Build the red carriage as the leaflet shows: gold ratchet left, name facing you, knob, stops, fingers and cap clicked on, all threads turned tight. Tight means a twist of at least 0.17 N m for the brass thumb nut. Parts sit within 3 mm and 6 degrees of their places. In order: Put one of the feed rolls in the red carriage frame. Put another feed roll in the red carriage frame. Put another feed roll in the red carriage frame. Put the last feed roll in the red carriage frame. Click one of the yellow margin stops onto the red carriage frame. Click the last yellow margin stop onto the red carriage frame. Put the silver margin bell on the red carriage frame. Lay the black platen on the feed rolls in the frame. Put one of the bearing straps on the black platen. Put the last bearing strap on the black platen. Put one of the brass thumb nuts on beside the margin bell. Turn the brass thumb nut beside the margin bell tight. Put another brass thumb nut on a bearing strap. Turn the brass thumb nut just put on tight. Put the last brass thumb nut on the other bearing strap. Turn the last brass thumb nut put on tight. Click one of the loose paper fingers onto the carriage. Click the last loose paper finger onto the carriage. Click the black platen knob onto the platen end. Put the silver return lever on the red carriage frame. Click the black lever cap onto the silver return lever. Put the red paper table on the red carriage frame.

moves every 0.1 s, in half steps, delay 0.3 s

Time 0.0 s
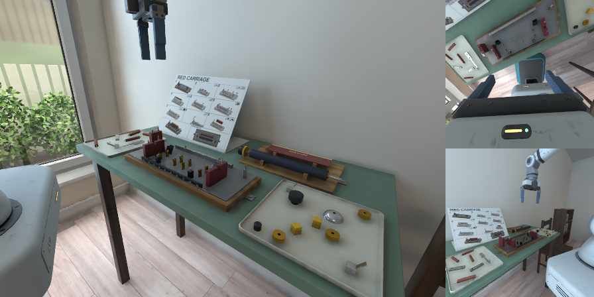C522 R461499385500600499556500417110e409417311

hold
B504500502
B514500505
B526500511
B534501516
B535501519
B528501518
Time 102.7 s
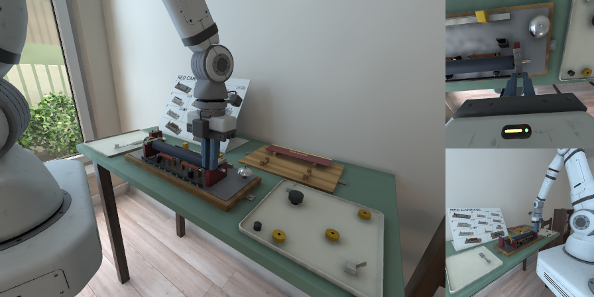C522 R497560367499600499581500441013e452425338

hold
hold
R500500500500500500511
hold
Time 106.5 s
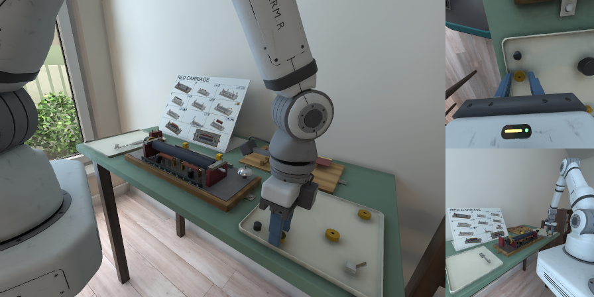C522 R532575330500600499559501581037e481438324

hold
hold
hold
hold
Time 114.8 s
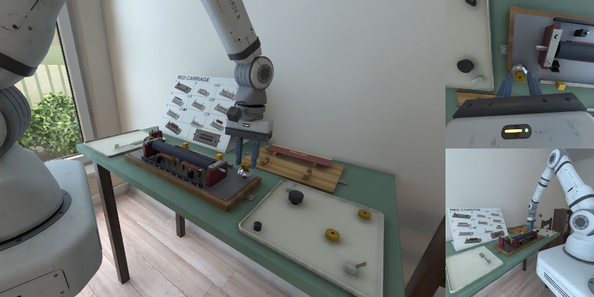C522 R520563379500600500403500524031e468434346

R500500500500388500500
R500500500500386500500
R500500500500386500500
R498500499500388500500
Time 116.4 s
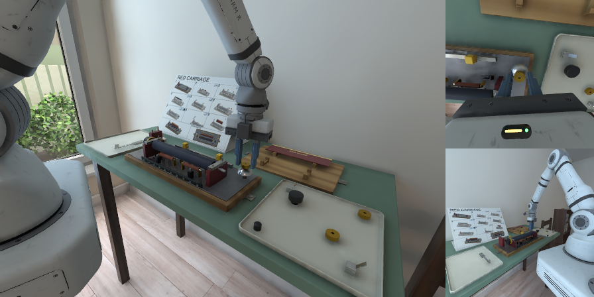C522 R520563379499600499597501475031e468434347

R500500500500388500500
R500500500500386500500
R500498500500386500500
R500498500500386500500
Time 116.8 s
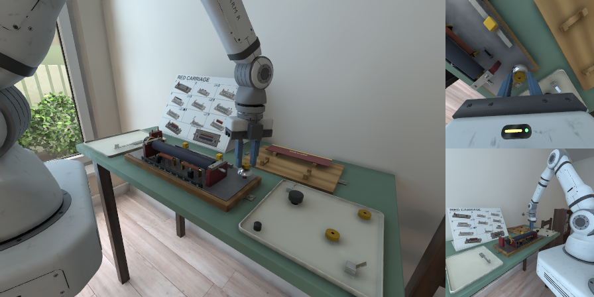C522 R520563379500600499586501550031e468434347

R500500500500388500500
R500500500500388500500
R500500500500394500481
R500500500500430500500
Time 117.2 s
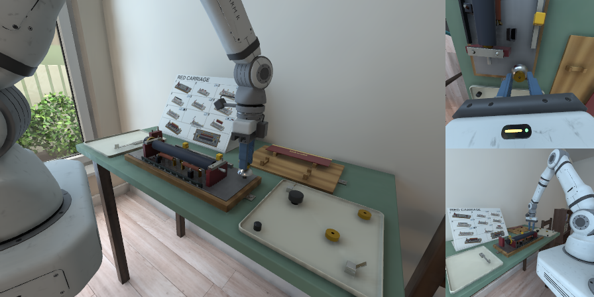C522 R520563379500600499525501597031e467434347

R500500500
hold
R500498500500500500500
hold
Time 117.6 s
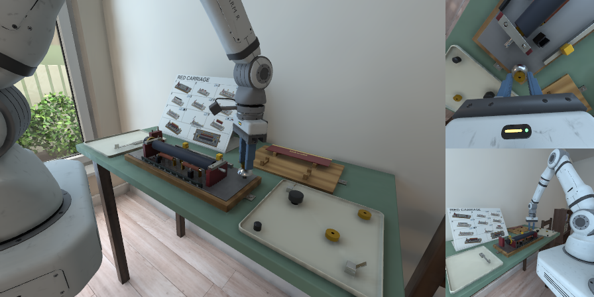C522 R520563379500600499467501594026e467434347

hold
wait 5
R500496500500544500500
R500496500500586500500
R500496500500612500500
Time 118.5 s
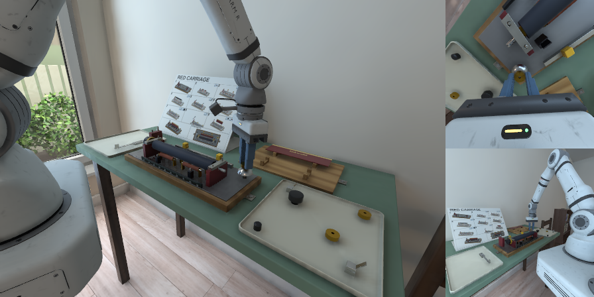C522 R520563379500600499468501595024e467434347

R500496500500612500500
R500496500500614500500
R500496500500614500500
R500496500500614500500
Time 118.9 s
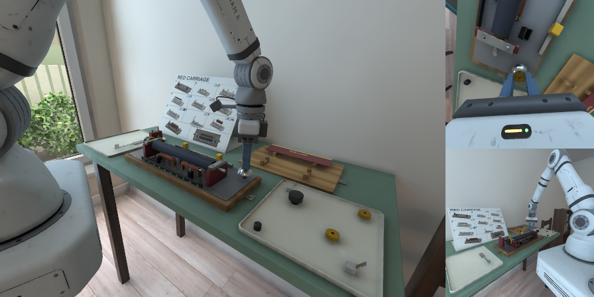C522 R520563379500600499532501595024e468434347

R500496500500612500500
R500496500500612500500
R500496500500614500500
R500496500500614500500
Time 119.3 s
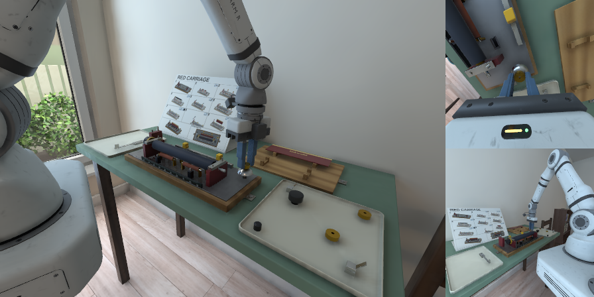C522 R520563378499600499589501545024e468434347

R502496501500614500500
R502496501500614500500
R502496501500614500500
R502496501500614500500
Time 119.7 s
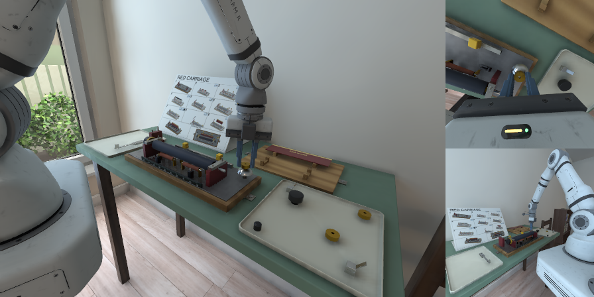C522 R520563378499600499595501469024e468434347

R502496501500614500500
R502496501500614500500
R502496501498612499500
R502496501498612499500
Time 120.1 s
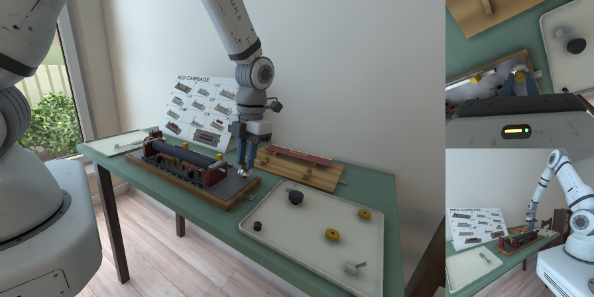C522 R520563379498600499545500411024e468434347

R502496501500614497500
R502496501500614497500
R502496501500614500500
R502496501500614500500
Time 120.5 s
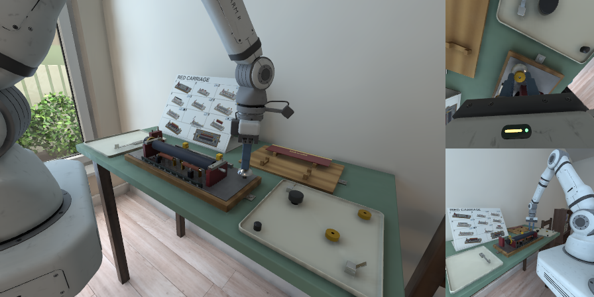C522 R520563379498600500469499405024e468434346

R502496501500614500500
R503496500498612499500
R503496500500612500500
R503496500500614500500
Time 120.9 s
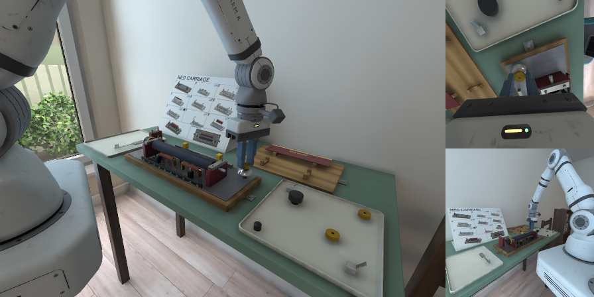C522 R520563379499600500411499455024e468434346

R501496498500614500500
R501496498498614499500
R500496500498606499510
R500496500498570499507
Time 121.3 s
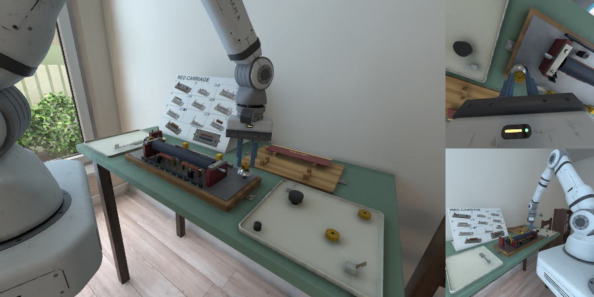C522 R520563379499600500405499531024e468434346

hold
R498500499500506500500
hold
hold
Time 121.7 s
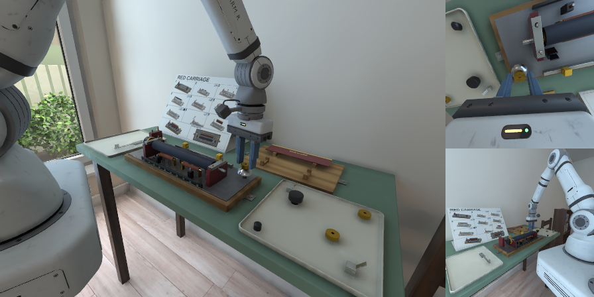C522 R520562379500600500432500573033e467434346

R500498500
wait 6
R500500500500456500500
R500500500500412500500
R500500500500388500500
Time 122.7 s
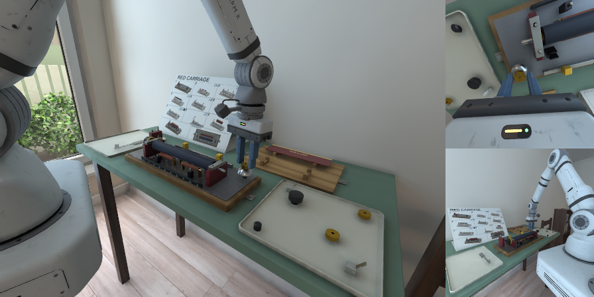C522 R520562379500600500432500574031e467433346

R498500499500388500500
R498500499500386500500
R498500499500386500500
R500500500502386501500
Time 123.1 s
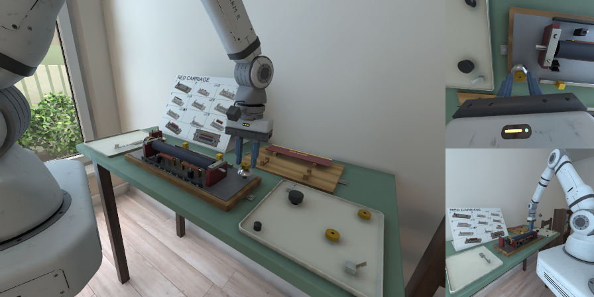C522 R520563379500600500403500525031e467434346

R500500500502388501500
R500498500500388500500
R500498500500386500500
R500498500500386500500
